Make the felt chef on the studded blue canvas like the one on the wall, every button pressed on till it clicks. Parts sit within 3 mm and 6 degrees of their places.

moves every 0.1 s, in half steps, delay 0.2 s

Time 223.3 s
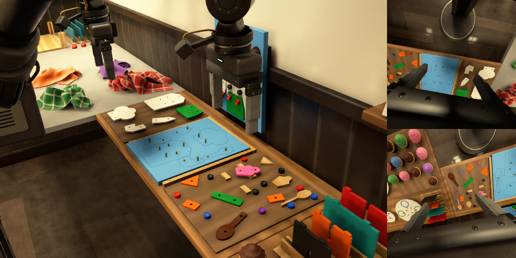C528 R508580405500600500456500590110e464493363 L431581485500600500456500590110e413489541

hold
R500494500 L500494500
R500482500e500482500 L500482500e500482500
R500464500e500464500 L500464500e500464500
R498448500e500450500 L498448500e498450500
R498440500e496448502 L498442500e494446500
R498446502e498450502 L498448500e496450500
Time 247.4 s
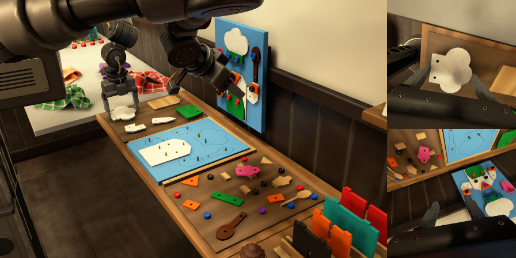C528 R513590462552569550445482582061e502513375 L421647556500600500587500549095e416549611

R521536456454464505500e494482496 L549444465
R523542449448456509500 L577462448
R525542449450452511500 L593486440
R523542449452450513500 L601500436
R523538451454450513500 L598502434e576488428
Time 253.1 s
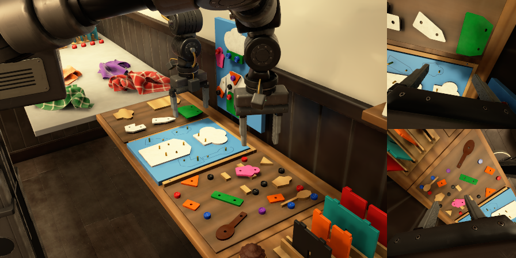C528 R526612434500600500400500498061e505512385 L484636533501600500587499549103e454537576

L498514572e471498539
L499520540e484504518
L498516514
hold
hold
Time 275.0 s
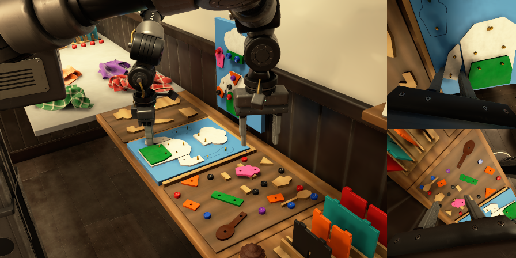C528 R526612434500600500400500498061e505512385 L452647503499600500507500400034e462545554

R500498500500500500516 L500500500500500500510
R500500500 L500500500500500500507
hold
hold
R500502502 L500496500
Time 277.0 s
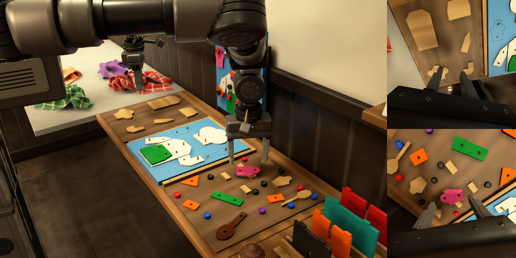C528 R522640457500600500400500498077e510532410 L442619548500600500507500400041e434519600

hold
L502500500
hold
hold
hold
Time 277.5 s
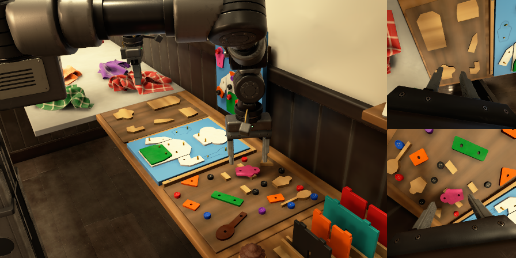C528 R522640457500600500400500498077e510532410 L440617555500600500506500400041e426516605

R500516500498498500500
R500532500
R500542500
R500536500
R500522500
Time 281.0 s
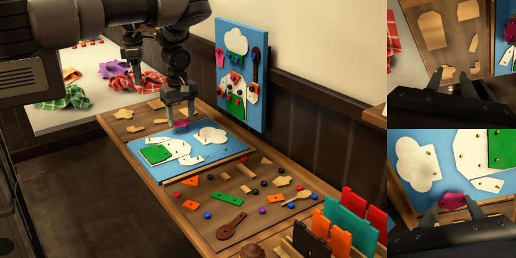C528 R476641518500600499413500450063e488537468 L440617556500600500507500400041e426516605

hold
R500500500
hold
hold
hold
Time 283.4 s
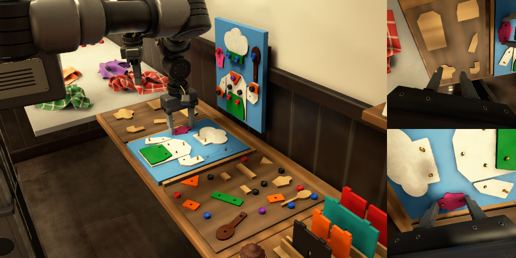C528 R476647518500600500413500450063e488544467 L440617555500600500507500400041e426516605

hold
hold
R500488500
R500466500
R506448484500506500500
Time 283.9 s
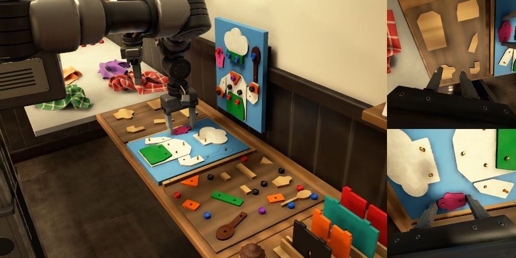C528 R476647518500600500413500450071e488544467 L440617555500600500507500400041e426516605

R513444454500516500500
R522458419500524500500 L500500498
R530478397500532500500
R533496387500536502500e554492403
R533504385500536502500e548498399
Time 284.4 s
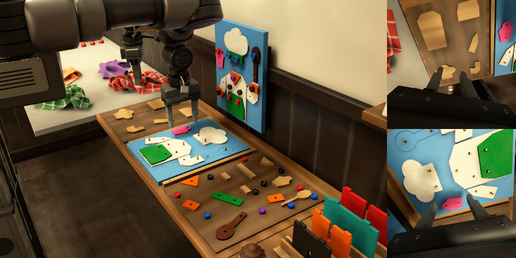C528 R479636508500600500408500461071e495537459 L440617556500600500507500400041e426516605

R533504387498536502500
R531504385498536500500
R533502385498538500500
R533504385500538500500
R533504385500538500500e515496386
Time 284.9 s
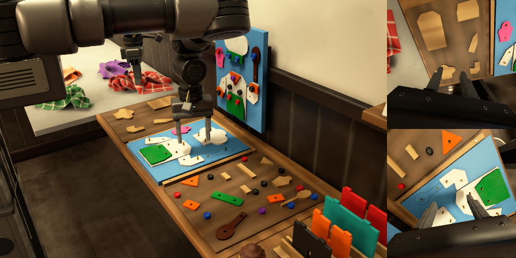C528 R488636480500600500400500491071e506537434 L440617555500600500507500400041e426516605

R531504387500536500500
R531502387498536500500
R531502387498536502500
R533502387498536500500
R533504385500536500500e479492384
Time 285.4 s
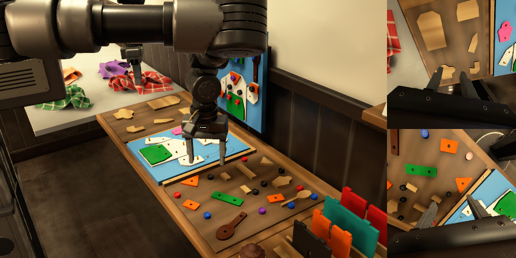C528 R495637455500600500402500519071e510537405 L440617555500600500506500400041e426516605

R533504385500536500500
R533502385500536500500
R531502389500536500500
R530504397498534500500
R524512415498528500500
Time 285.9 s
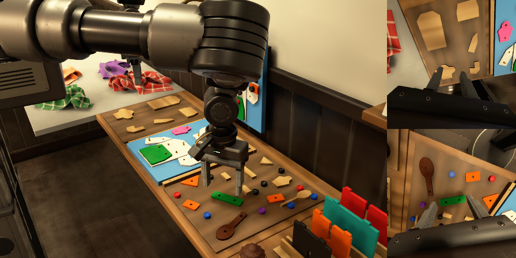C528 R504638424499600500414499551071e505536376 L440617555500600500506500400041e426516605

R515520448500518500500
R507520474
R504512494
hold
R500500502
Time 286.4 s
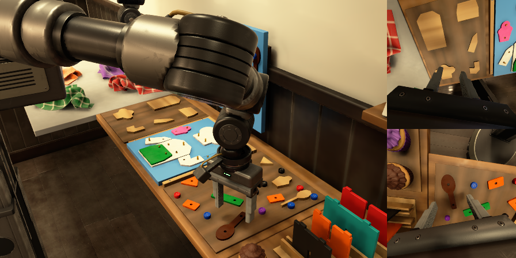C528 R509641409499600500424499565071e498537361 L440617555500600500507500400041e426516605

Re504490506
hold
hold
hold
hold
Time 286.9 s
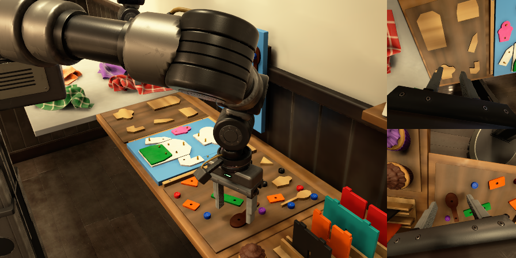C528 R509642410499600500424499564071e498536361 L440617555500600500507500400041e426516605

hold
R502476502500500500460
R508458510500500500460
R531470531500500500460
R547504551498500500468
R543528547
R527532529
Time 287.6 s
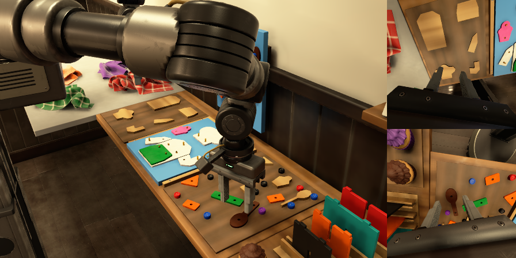C528 R511636412500600500424499565045e499533362 L440617555500600500506500400041e426516605

R510522510
hold
hold
hold
hold
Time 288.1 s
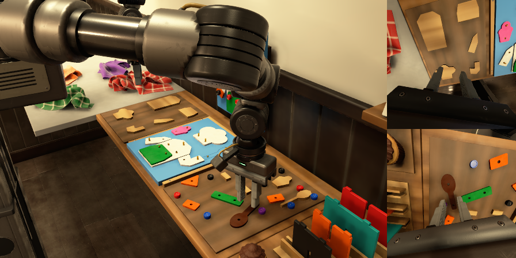C528 R517642419499600499424500565027e503537371 L440617555499600500506500400041e426516605

hold
hold
R498516498
R498532498502502500500
R500540498
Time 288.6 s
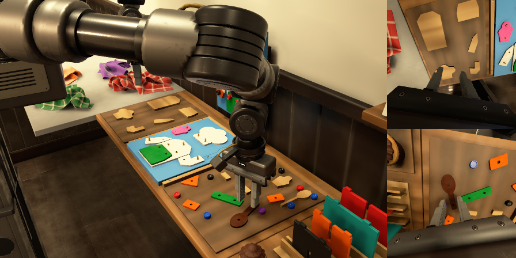C528 R517642419499600499424500565027e503537371 L440617555500600500507500400041e426516605

R502534500
R502522500500500498500
R500508500
hold
hold
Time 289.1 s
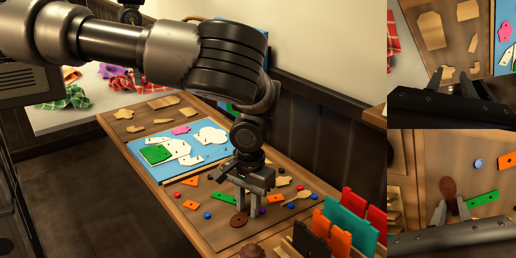C528 R517649418499600500424499565027e503542372 L440617555500600500507500400041e426516605

hold
R500500500500500500473
hold
hold
hold
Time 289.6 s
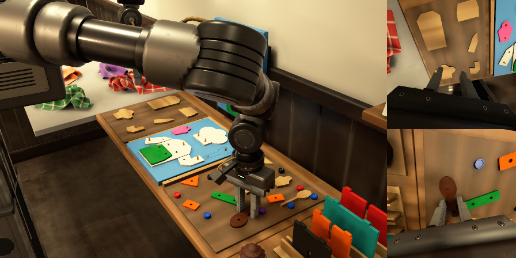C528 R517649418500600500424500565027e503542372 L440617555500600500507500400041e426516605

hold
hold
R500486500
R500464500
R498440506500492500500e502460496
R494428520500476500500e506448506
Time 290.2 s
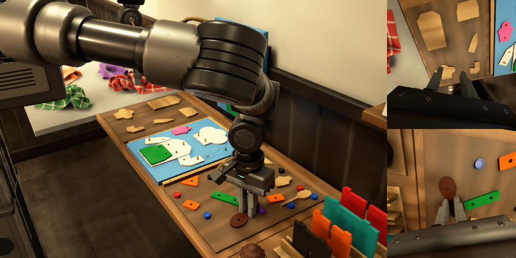C528 R517649418500600500424500565014e503542372 L440617555500600500507500400041e426516605

R491440534500456500500
R489470548500440500500
R489494554498430500500
R487502558498426500500
R487504558500426500500e519494560
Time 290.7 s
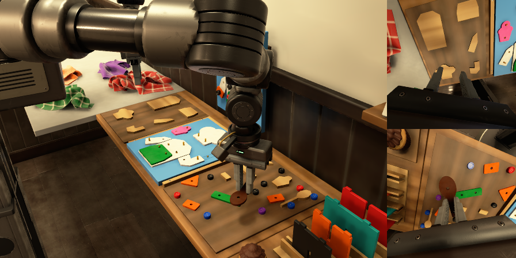C528 R516636424500600500410500544014e504533374 L440617555500600500507500400041e426516605

R485502556502426500500
R485502556502426500500
R485502556500426500500
R487502558500426500500
R487502558500426500500e509490564
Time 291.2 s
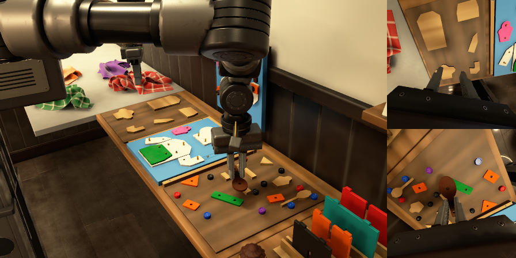C528 R513636437500600500401500489014e508532388 L440617555500600500506500400041e426516605

R487502558500426500500
R487502556500426498500
R485502556500426498500
R485502556500426500500
R485502556500426500500e501510552
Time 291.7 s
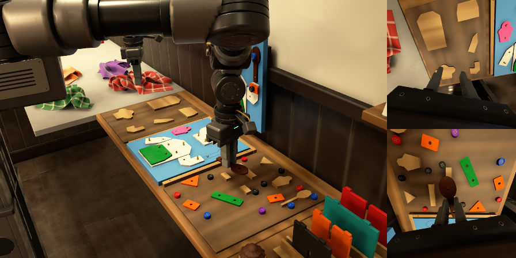C528 R509637452500600500431500428014e510531403 L440617555500600500507500400041e426516605

R487502556502426500500
R485504556502426500500
R487502558500426500500
R485502556500426498500
R487500556500428498500
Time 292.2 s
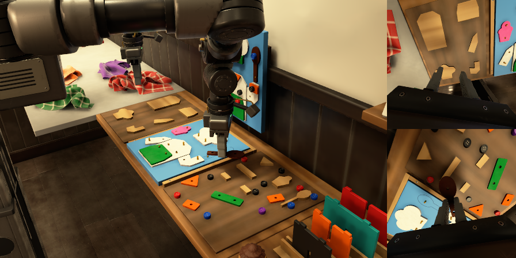C528 R506638466500600501487501401014e510532416 L440617555500600500506500400041e426516605

R487506550500436500500
R491512540500448500500
R495522524500466500500e495520524 Le500502500
R498526510502484500500e498528506
R498524502e500528500
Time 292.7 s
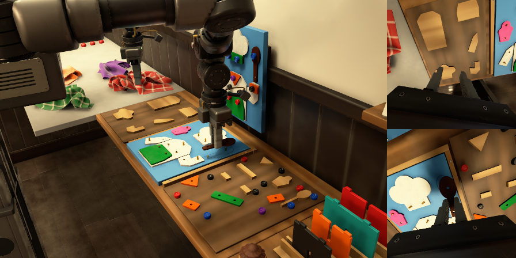C528 R502639479500600500542500409014e507531431 L440617555500600500507500400041e426516605

R500512500500498500500e500518496
Re500508500
hold
hold
hold
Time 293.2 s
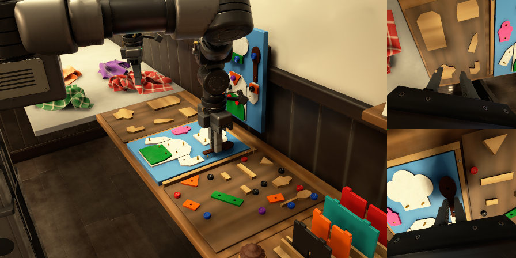C528 R502643480500600501550501413014e507536431 L440617555500600500507500400041e426517605

hold
R498500496
R494500496498502500500
hold
R496504500
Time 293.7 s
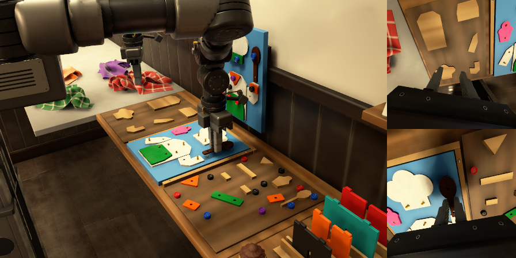C528 R502643480500600501549501413014e507536431 L440617555500600500507500400041e426516605

R500510500
R500518498
R500518498
R500518498
R500518498
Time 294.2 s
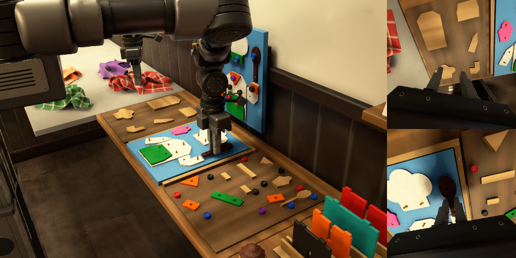C528 R501645480501600500549500413014e507537432 L440617555500600500507500400041e426516605

hold
hold
R500506498
R500498498
R500492498
R500486500
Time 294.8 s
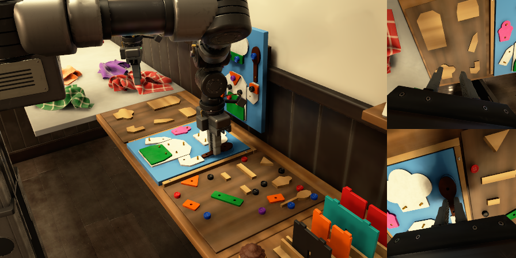C528 R501645480501600500549500413014e507538432 L440617555500600500507500400041e426517605

R500486500
hold
hold
hold
hold
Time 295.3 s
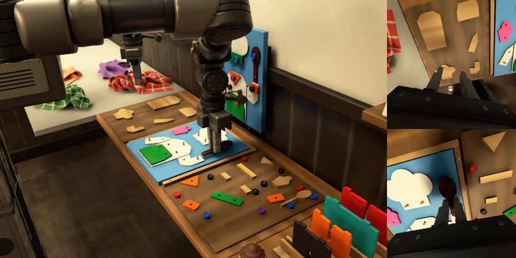C528 R501643480500600500549500413014e507536432 L440617555500600500507500400041e426516605

R500510500
R498518500
R498520500502502500500
R500514500
hold
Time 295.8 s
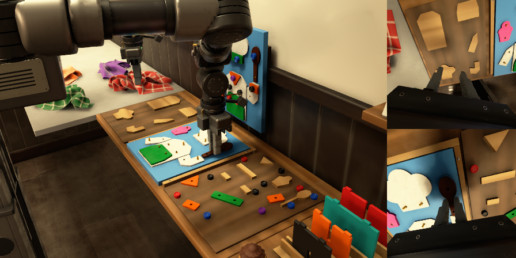C528 R501645480500600500549500413014e507538432 L440617555500600500507500400041e426516605

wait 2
R500506500
R500498500
R500490500
R500484500
hold
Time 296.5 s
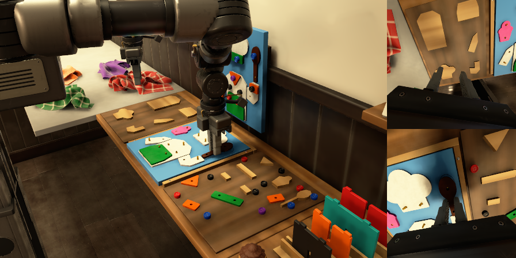C528 R501645480500600500548500412014e507538431 L440617555500600500507500400041e426517605

hold
R498498498
hold
hold
hold
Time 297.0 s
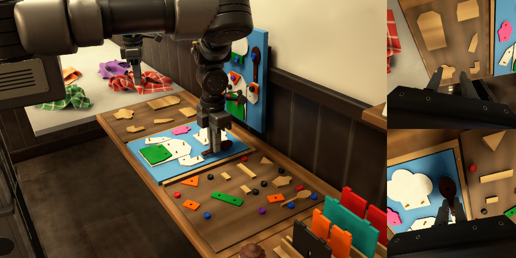C528 R501643480500600501548501412014e507537431 L440617555500600500507500400041e426516605

R500500500
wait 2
R500500500498498500500
R502502500498496500500
R502510500
R500518498
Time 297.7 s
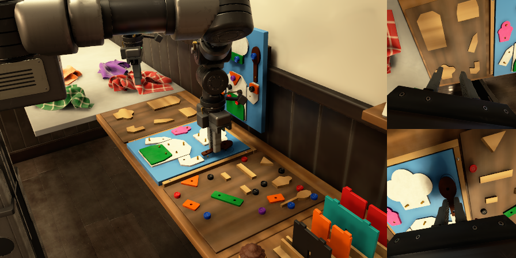C528 R501643480500600500549500413014e507537431 L440617555500600500507500400041e426516605

R500518498
R500514500
hold
hold
hold
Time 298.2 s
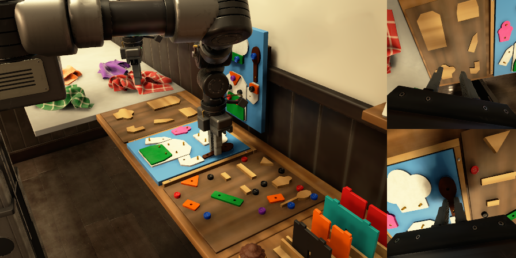C528 R502646480500600500549500413014e507538432 L440617555500600500507500400041e426516605

hold
R498496500
R498488500
R498482500
R498482500
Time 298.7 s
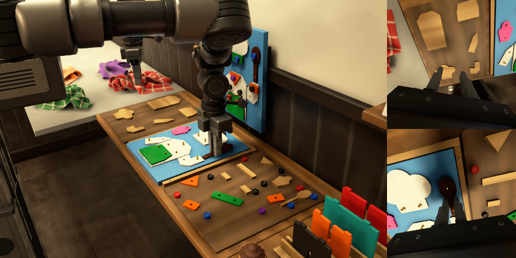C528 R502646480500600500549500413014e507539432 L440617555500600500507500400041e426517605

R500488500
hold
hold
hold
hold
R500500498498500502500
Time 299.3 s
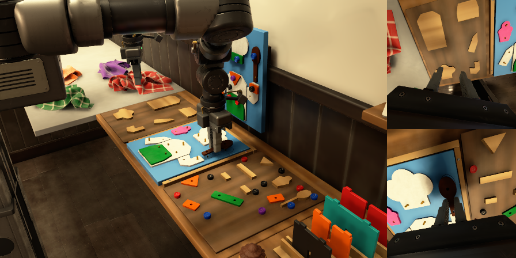C528 R502643480500600500549500413014e507537431 L440617555500600500507500400041e426516605

R500500498496500506500
R500500500496500508500
R500500500496500510500
hold
R500500500
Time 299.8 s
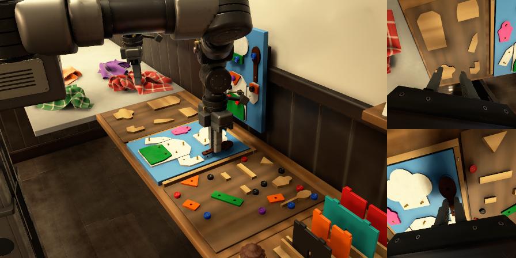C528 R502643480496600498549500413014e507537432 L440617555500600500507500400041e426516605

hold
hold
R500502500
R498504500
R498510500
R500514500
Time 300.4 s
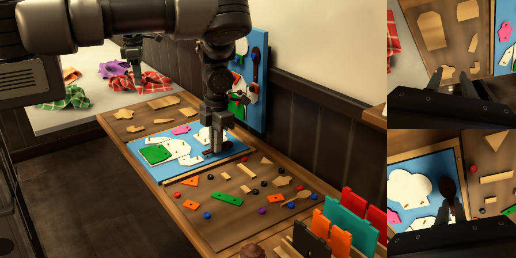C528 R502643480494600497549500413014e507537433 L440617555500600500507500400041e426516605

R500516500
R500512500e498504506
R498508500
hold
hold
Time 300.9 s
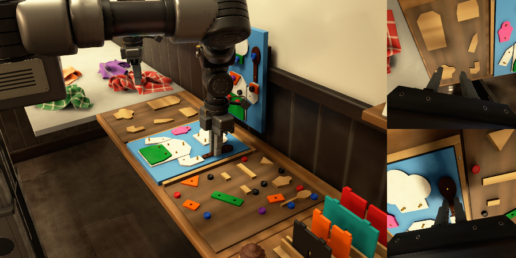C528 R502646480494600497549500413014e506539433 L440617555500600500507500400041e426516605

R500500498
hold
R500500498498500500522
hold
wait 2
R500488500
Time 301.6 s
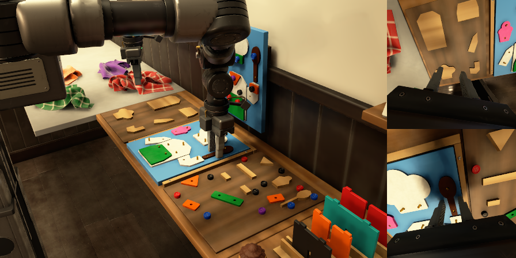C528 R502647480494600496549500413036e506539434 L440617555500600500507500400041e426516605

R500468500
R502452486500508500500
R503444460500526498500
R506456430500544496500
R508478406500558494500
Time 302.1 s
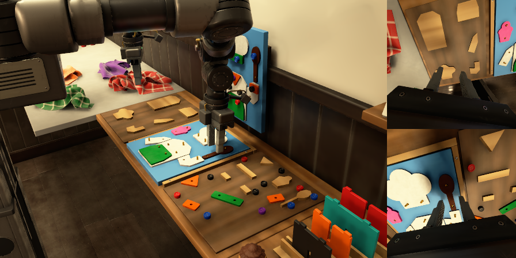C528 R502640478494600496546499411036e507535432 L440617555500600500506500400041e426516605

R510500396500564494500e512502394
R509508392500568496500e505506390
R509508392500568496500e499504390
R508506394500568496500
R508508398500566496500
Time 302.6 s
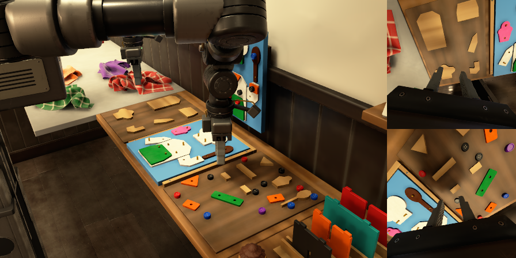C528 R504637455497600499497499400036e510532409 L440617555500600500506500400041e426516605

R508510404500562496500
R506516424500546496500
R505522454500528498500
R504522482500512500500
R500512498500504500500
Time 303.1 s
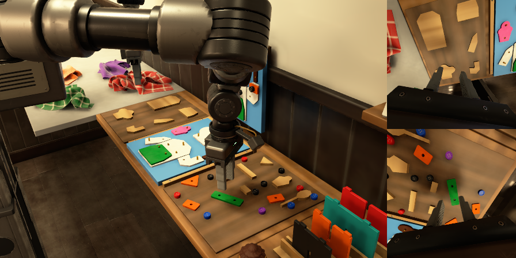C528 R506639434500600500453500412036e507535384 L440617555500600500507500400041e426516605

R500502502
hold
hold
hold
hold
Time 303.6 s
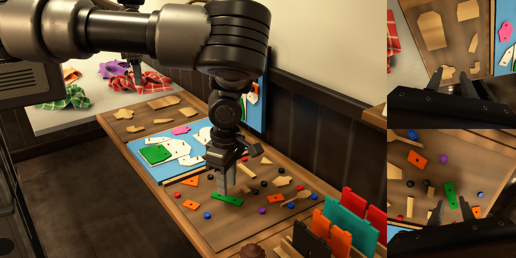C528 R506642432500600500448500415036e507537382 L440617555500600500507500400041e426516605

hold
hold
R500500502
hold
hold
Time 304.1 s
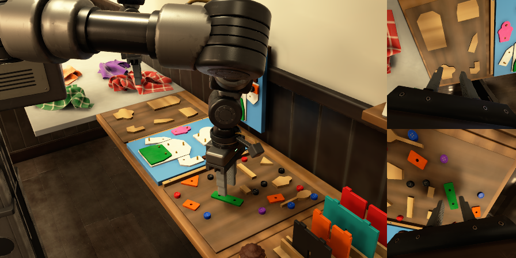C528 R506642432500600500448500415036e507537382 L440617555500600500507500400041e426516605

hold
R498516500
R498530502
R498538500
R500534500500498500500e500520508
R500522500e502506508
Re502500508
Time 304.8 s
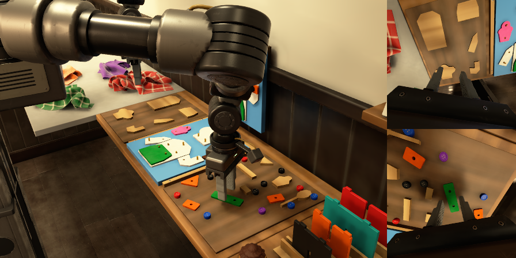C528 R506645432500600500448500415036e507540383 L440617555500600500507500400041e426516605

hold
hold
hold
hold
R500500498
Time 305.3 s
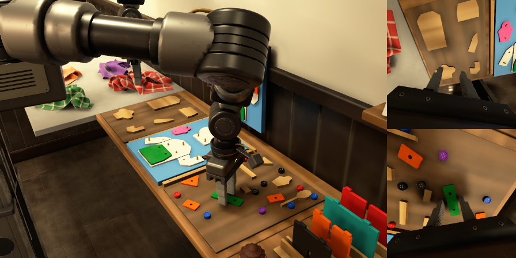C528 R506649432500600500449500414036e507541384 L440617555500600500507500400041e426516605

hold
R500500498
hold
hold
R500500500500500500464
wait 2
R498500500
hold
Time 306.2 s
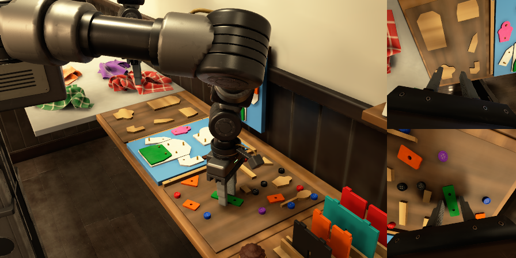C528 R507649432500600500449500414035e507541384 L440617555500600500507500400041e426517605

hold
R500488500
R500464500
R498440512500504500500
R493428536500508500500
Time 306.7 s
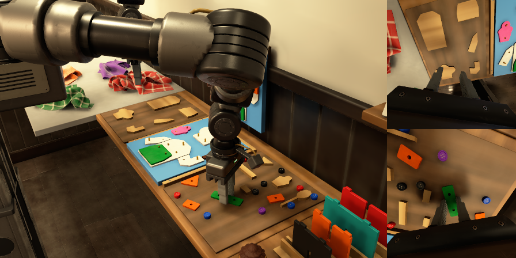C528 R506649432500600500449500414023e507541384 L440617555500600500507500400041e426517605

R488440568500514500500
R482468596498520500500
R479492617500524500500
R477502621500526500500e511512622
R477504621500526500500e503512622
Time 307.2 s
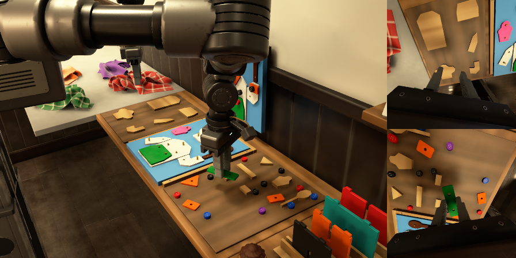C528 R504635443501600500441500419023e509534392 L440617555500600500507500400041e426517605

R477502619500524500500e497508616
R475502619502526500500
R477502619502526500500
R479500619500526500500
R479502617500524500500
